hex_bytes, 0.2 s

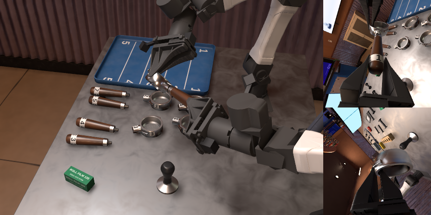R -25 586 791, -29 37 -88, 52 83 18, 8. L 75 585 666, -70 30 65, 46 88 9, 33. Camera 819, 0 66 75, 100 0 0

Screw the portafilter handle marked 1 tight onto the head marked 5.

7FF8048017F77FD7FFFFF8047EF7FE7DF7FD782BF9
